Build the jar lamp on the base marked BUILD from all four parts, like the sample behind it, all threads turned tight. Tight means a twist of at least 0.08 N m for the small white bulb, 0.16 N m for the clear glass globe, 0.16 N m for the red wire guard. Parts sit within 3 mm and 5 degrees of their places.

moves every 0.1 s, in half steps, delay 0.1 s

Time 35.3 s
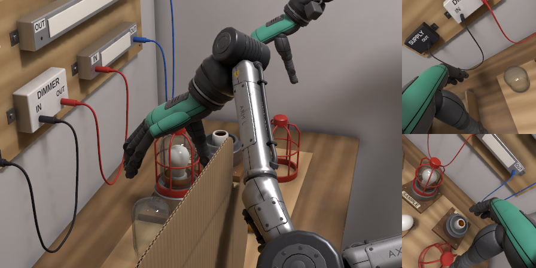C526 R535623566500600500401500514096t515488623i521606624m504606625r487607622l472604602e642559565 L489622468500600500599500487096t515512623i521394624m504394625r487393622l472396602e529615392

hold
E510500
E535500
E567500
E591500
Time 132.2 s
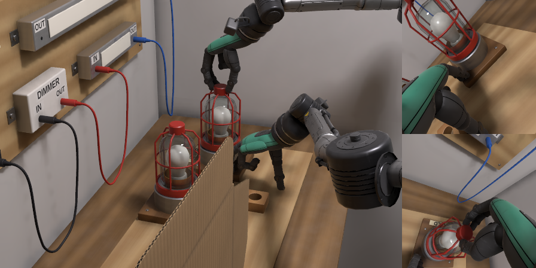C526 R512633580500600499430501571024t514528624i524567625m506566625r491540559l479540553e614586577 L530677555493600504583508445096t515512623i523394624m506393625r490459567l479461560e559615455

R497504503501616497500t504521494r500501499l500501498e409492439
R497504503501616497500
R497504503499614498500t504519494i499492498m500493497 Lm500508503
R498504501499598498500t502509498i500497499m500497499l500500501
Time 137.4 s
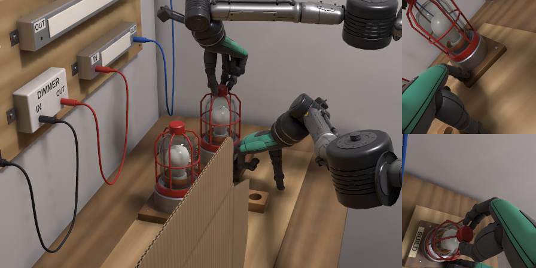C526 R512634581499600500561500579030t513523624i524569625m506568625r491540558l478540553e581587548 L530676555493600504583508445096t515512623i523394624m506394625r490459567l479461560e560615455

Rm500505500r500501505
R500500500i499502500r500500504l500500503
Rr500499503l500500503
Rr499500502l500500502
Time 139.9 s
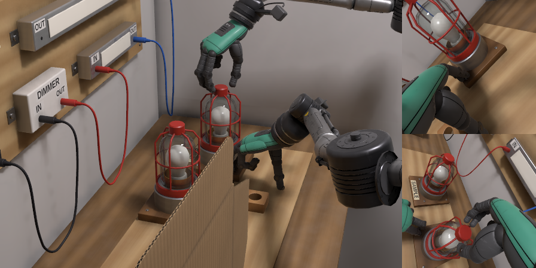C526 R512633581501600500414501449037t515521624i523573625m506573625r490540566l479539560e612591576 L530676555493600504583508445096t515512623i523394624m506394625r490459567l479461560e560615455

R499504503502530499500t500501500i500501500m500500499
R502504504502566499500t501510497i499499499m500498498r500501498l500500498
R500506504500584500500t502518494i499495498m499494497r500500497e560482524
R498504501498592501500t503519493i499490497m499490496r500500497l501500497
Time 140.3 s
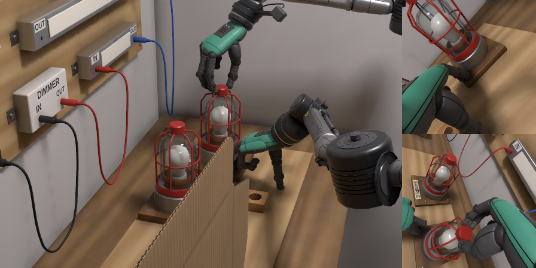C526 R512633580501600500412501453027t515526625i524568625m507568625r490540566l479539559e614591578 L530676555493600504583508445096t515512623i523394624m507394625r490459567l479461560e560615455

R497502499498594501500t502520494i499487497m499488496r500500497
R497502499500594500500r500500497l501501498
R496502502499598498500i498488497r500500497l500500498
R496504502499602498500t503520494r500500497l500500498e458482483
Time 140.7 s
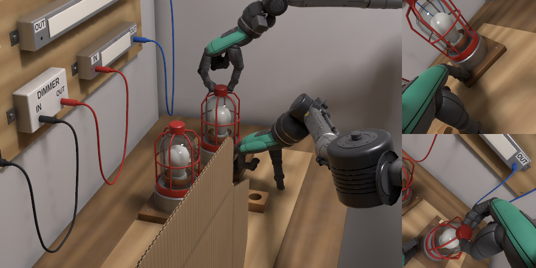C526 R513633580500600500404500527024t515528624i524568625m506567625r490540562l479540556e620587580 L530676555493600504583508445096t515512623i523394624m506394625r490459567l479461560e560615455

R496504502500606500500
R497504503500606500500t507521493i498490497r500501497l500501498
R497502503499596498500e428488459
R497502503499582498500t512521494l500501498
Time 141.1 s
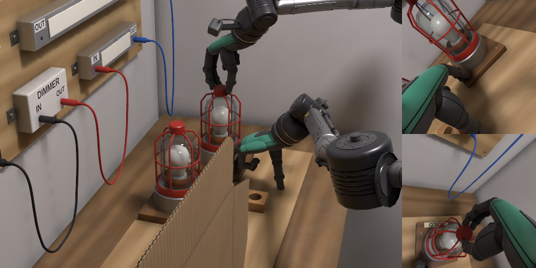C526 R512633580499600500442500581023t509529623i524566625m506566625r490540559l479540554e610584575 L530676555493600504583508445096t515512623i523394624m506393625r490459567l479461560e559615455

R497502503499564498500t514521494r500501499
R496502500499544498500t515522493m500494498l500501499
R494502501499524498500 Lm500509501
Rt516521493i498490497m500497499r499501499l500501499
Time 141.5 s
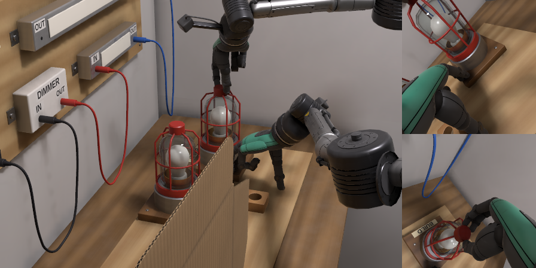C526 R513633581500600500495500600020t508529623i524566625m506562623r490541557l478541552e599583568 L530676555493600504583508445096t515512623i523394624m506393625r490459567l479461560e560615455

hold
hold
Rt508510498i499494499m500499500 Lm500511502
Rt499500500i500499500m500501500r501500500
Rt500499500i500501500 Lm499512503
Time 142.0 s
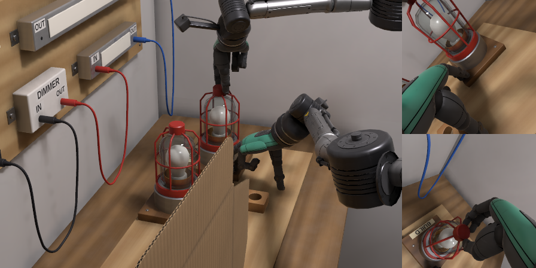C526 R513633581500600500499500600019t509530623i524567625m506561623r490542556l478542551e598583567 L530677555493600504583508445096t515512623i523394624m507392624r490459567l479461560e560615455

Rt501498500i500501500m500502500 Lm499512503
Rt502498500i500502500m500502500 Lm499513503
Rt502498500i500503500m500502500
Rt505492501i500508500m500510501r500498503l500499501
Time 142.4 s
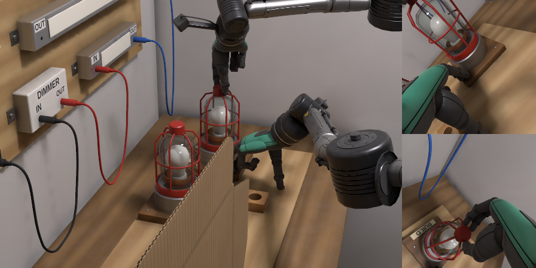C526 R512633581500600500499500600025t507527623i524569625m506564624r491542556l478542551e597583567 L530677555493600504583508445096t515512623i523394624m507393625r490459567l479461560e559615455

Rt507491501i500506500m501512501r499498506l501497503
R497502499500500500500t506493501i500503500m501509501l500498504
Rt503498500m500503500l501499506
Rt501500500m500500501r500500502
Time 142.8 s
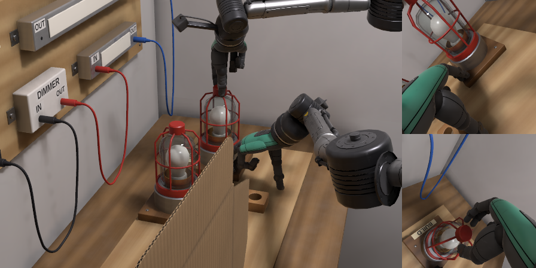C526 R512633580500600500499500600042t514518624i524575625m506576625r490540562l478540554e597583567 L530676555493600504583508444096t515512623i523394624m507393625r490459567l479461560e559615455

Rr500500502l501499504 Lm499513502
R499500503500480500500r500500502l500500502
R501498502500442500500r500500502e545494535
R502498504500420500500r500500502l500500501
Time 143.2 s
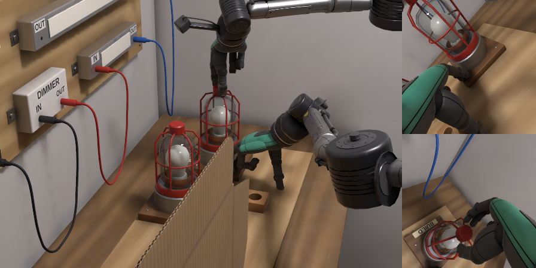C526 R512633580500600500487500599042t515518624i524575625m506575626r490540564l479539559e599584568 L530676555493600504583508444096t515512623i523394624m507393625r490459567l479461560e559615455

R501500502498418501500
R500500500498438501500
R500500500500470500500
hold
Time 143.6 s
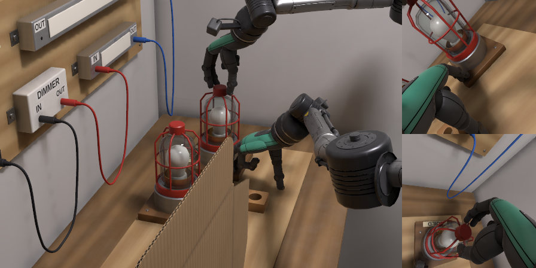C526 R512633581500600500440500580042t515518624i524575625m506575626r490540566l479539560e611584576 L530676555493600504583508444096t515512623i523394624m506394625r490459567l479461560e559615455

hold
hold
Lm499509502
Lm499507502
R497502503 Lm499506502
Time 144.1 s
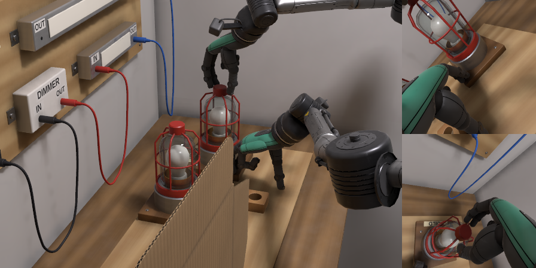C526 R512633580500600500440500580042t515518624i524575625m506575626r490540566l479539560e612584576 L530676555493600504583508444096t515512623i523394624m506398625r490459567l479461560e559615455

Lm500505502
Lm500504502
Lm500503502
hold
R497502503 Lm500502502
R494502502 Lm500502502
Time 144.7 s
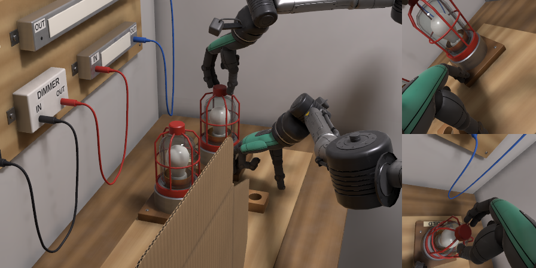C526 R512633581500600500440500580042t515518624i524575625m506575626r490540566l479539560e612584576 L531676555493600504583508445096t515512623i523394624m506397626r490459567l479461560e559615455

R493502503t500502500i500498500m500497499 Lm500501502
Rt500508500i500492500m500491499 Lm500500502
Rt500511500i500489500m500488500 Lm500500501
Rt500511500i500489500m500490500 Lm500499501
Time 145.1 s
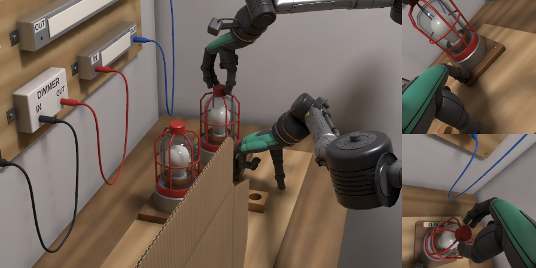C526 R512633581500600500440500580032t515523624i524570625m506569625r490540566l479539560e611584576 L531676555493600504583508445096t515512623i523394624m506397626r490459567l479461560e559615455

Rt500501500i499500500m500501500
Rt501510497i499497499m500498498r500501498l500500498 Lm500498500
Rt502520493i498492497m500493496r500500497l501500497
Rt502523492i499489497m499490496r500500497 Lm500497500
R497502503500502500500t502524492i498487496m499488496r500500497l501501497
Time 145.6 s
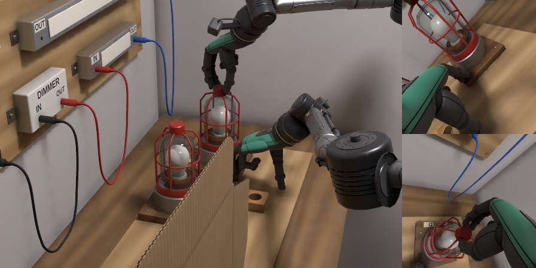C526 R512633581500600500440500580025t515527624i524567625m506566625r490540564l479539558e611584576 L531676555493600504583508445096t515512623i523394624m506396626r490459567l479461560e559615455

R497502503500514500500r500500497e489492494 Lm500497501
R496502502500530500500i498487496r500500497l500500498
R494502502500538500500r500500497l500500498 Lm500496500
R497502503500540500500
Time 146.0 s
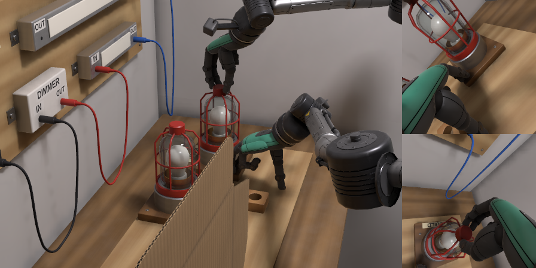C526 R512633581500600500449500586023t513527624i524566625m506565625r490540560l479540555e609583574 L531676555493600504583508445096t515512623i523394624m506394626r490459567l479461560e559615455

R497502503499534498500t508524493i498489497r500501497l500501498
R497502503499526498500 Lm500500501
R499502503500516500500t512524492m500488495l500501498
R501502502500506500500t514525492r500501499 Lm500502502
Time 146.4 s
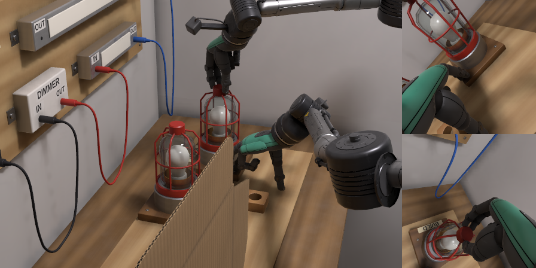C526 R511633581500600500471500596022t507527623i524564625m506566625r490541557l478541552e603583571 L530677554493600504583508445096t515512623i523394624m506391624r490459567l479461560e559615455

Lm500503502
Lm500504502
R499502503t515528490i497488496m499486494r499502499l500501500
R499502503500504500500t516531488i497487495m499485493 Lm500505502
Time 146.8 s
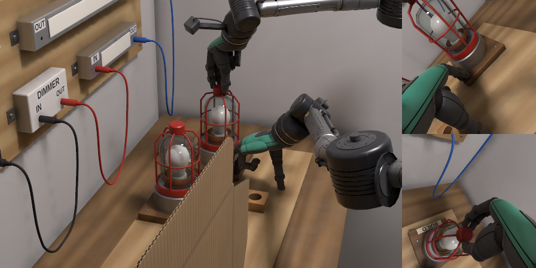C526 R511633581500600500473500596023t508528623i524564625m506566625r490542556l478541551e603583571 L530677555493600504583508445096t515512623i523394624m506391625r490459567l479461560e559615455

R499502503500508500500i497486495
R499502503499518498500
R497502503499528498500t515531488m499485494 Lm500506501
R496502502500532500500t516531488e473494479
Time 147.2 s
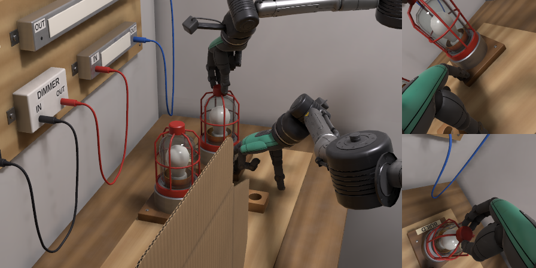C526 R511633581500600500479500598022t510528623i525564625m506566625r490543556l478542551e602583570 L530677555493600504583508445096t515512623i523394624m506391625r490459567l479461560e559615455

R498502501500528500500t518532487 Lm500507501
R496502502500518500500 Lm500507502
Lm500508502
R494502501t519532487i497485495m500488495
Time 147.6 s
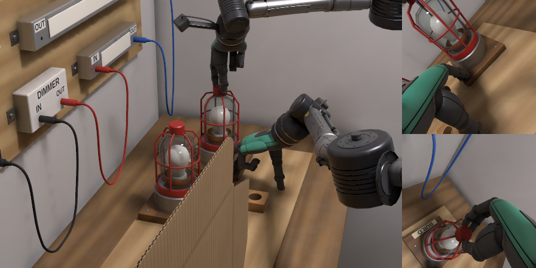C526 R512633581500600500497500600021t509528623i524565625m505563624r489543556l478542551e598583567 L530677555493600504583508445096t515512623i523394624m506391624r490459567l479461560e560615455

Lm500509503
Rt513524492i497488496m500491496 Lm500510503
Rt505508498i499496499m500497499 Lm500511503
Rt500499500i500501500m500501500
Ri500501500m500501500 Lm500511502
Rt501499500i500502500m500502500 Lm500511502
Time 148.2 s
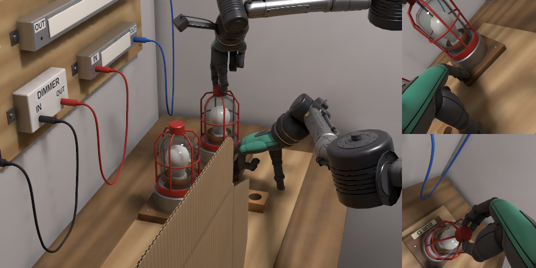C526 R512633581500600500497500600022t508527623i525565625m505564624r489543556l478542551e597583567 L530677555493600504583508445096t515512623i523394624m506391625r490459567l479461560e560615455

Rt502498500i500503500m500502500 Lm500512502
Rt503494500i500506500m500506500r500499501l500499501
R496500502t505492500i499507500m500510500r500499502l500500503
Rt505494500m501509500r500498506l500499504
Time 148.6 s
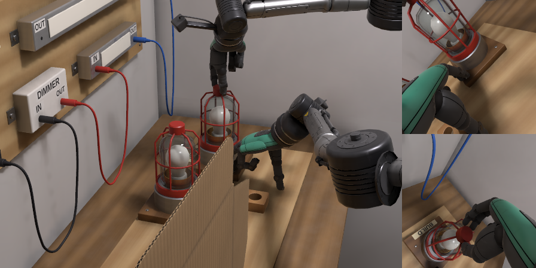C526 R511633581500600500498500600030t509523623i525569625m505568625r490543556l478542551e597583566 L530677555493600504583508445096t515512623i523394624m507392625r490459567l479461560e560615455

Rt504498501m501504501r500499504l501498506 Lm499512502
Rm501500501r500499506l501498504
Rr500499505l501500502
R498498501m500499500r500499503l501500502 L503512497
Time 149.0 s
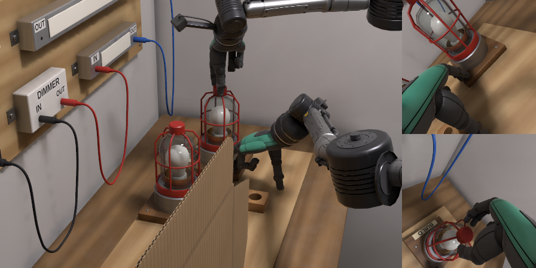C526 R511633581500600500498500600042t514518624i524574625m506576625r490541561l478540557e597583566 L530677555493600504583508445096t515512623i523394624m507393625r490459567l479461560e560615455

R498486501r500500502 L503500497
R501472502t501498500i500503500m500503500 L504486494m500513502
R511458504t501492500i500509500m500508500l500499501 L505468482
R526450510t500487500i500514500m500513500 L507450471m500498500
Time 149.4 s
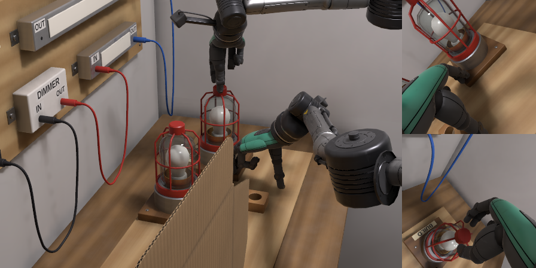C526 R511630581500600500498500600042t515518624i524575625m506576626r490540566l479540559e597582566 L530675554494600503583506445096t515512623i523394624m506402627r490459567l479461560e559614454

R553456521t500483500i500517500m500516500 L509438459m500491499
R574466531t500482500i500517500m500517500 L512432451m500490498e455474452
R581470537t500483499i500516499m500517500 L513432449m500493499e457472451
R576472535t500488498i500511499m500512499e571492535 L514438452e466476456
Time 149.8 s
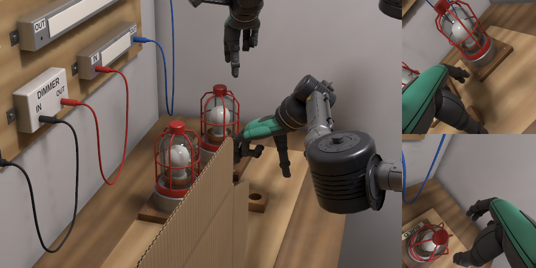C526 R521621586500600500498500600080t515499625i524595625m507594626r490540566l478539560e607579573 L532663546495600503583505445096t515512623i523394624m506397626r490459567l479461560e550610445

R560482529e559494525 L511456456m500499500e474484461
R546492521 L509474459
R532498514m500501500 L506490469
R519498509 L503496481
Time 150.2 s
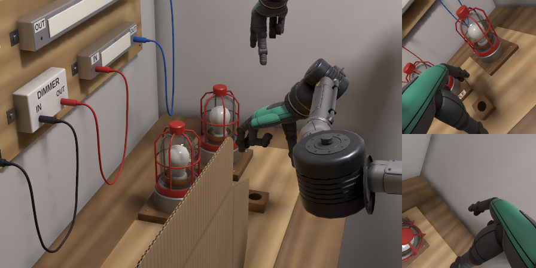C526 R535617592500600500498500600096t515488623i524606624m507606625r490540566l478539560e620578579 L535653537495600503583505445096t515512623i523394624m506394626r490459567l479461560e544607437

R509500505
L501500497
hold
hold
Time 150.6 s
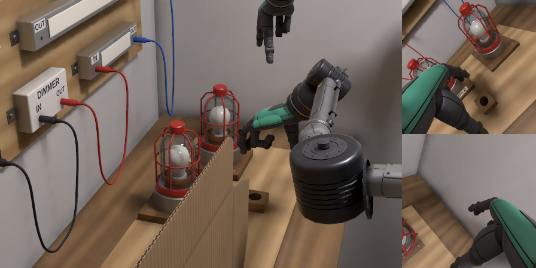C526 R538617593500600500498500600096t515488623i524606624m507606625r490540566l478539560e623579579 L535653534496600502583505445096t515512623i523394624m506394625r490459567l479461560e543607434

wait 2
R501498497
hold
R501498497
hold
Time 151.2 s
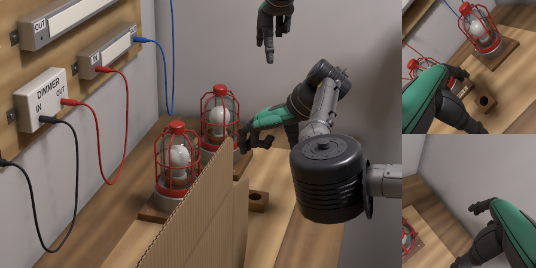C526 R538617593500600500498500600096t515488623i524606624m507606625r490540566l478539560e623579579 L535653534496600502583505445096t515512623i523394624m506394625r490459567l479461560e543607434

hold
hold
hold
hold
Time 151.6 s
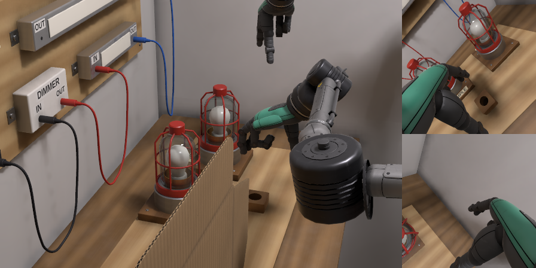C526 R538617593500600500498500600096t515488623i524606624m507606625r490540566l478539560e623579579 L535653534496600502583505445096t515512623i523394624m506394625r490459567l479461560e543607434

hold
hold
hold
hold
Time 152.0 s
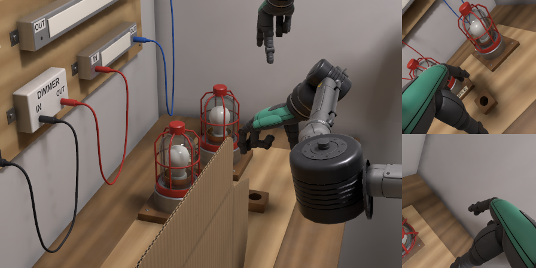C526 R538617593500600500498500600096t515488623i524606624m507606625r490540566l478539560e623579579 L535653534496600502583505445096t515512623i523394624m506394625r490459567l479461560e543607434

done
